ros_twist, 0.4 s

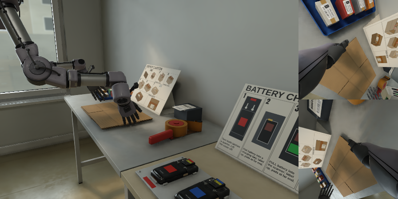R 522 -281 119, 23 97 -8, 41 -17 -90, 28, tips 55 104 74, 30 140 101, 5 153 102, -20 145 97, -44 122 85. L 528 153 116, 20 -96 -17, -41 -24 88, 28, tips 55 -104 74, 30 -140 101, 5 -153 102, -20 -145 98, -44 -120 89. Base. Camera 82 -1255 434, 49 83 -26, 86 -51 1

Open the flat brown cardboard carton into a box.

right_twist: {linear: {x: 0.000, y: 0.003, z: -0.026}, angular: {x: 0.00, y: 0.00, z: 0.00}}
right_gripper: {position: 0.028}
right_thumb: {thumb_x: 0.000, thumb_y: 0.000, thumb_z: 0.000}
right_index: {index_x: 0.000, index_y: 0.000, index_z: 0.000}
right_middle: {middle_x: 0.000, middle_y: 0.000, middle_z: 0.000}
right_ring: {ring_x: 0.000, ring_y: 0.000, ring_z: 0.000}
right_little: {little_x: 0.000, little_y: 0.000, little_z: 0.000}
left_twist: {linear: {x: 0.000, y: 0.000, z: -0.026}, angular: {x: 0.00, y: 0.00, z: 0.00}}
left_gripper: {position: 0.028}
left_thumb: {thumb_x: 0.000, thumb_y: 0.000, thumb_z: 0.000}
left_index: {index_x: 0.000, index_y: 0.000, index_z: 0.000}
left_middle: {middle_x: 0.000, middle_y: 0.000, middle_z: 0.000}
left_ring: {ring_x: 0.000, ring_y: 0.000, ring_z: 0.000}
left_little: {little_x: 0.000, little_y: 0.000, little_z: 0.000}
cmd_vel: {linear: {x: 0.000, y: 0.000}, angular: {z: 0.000}}
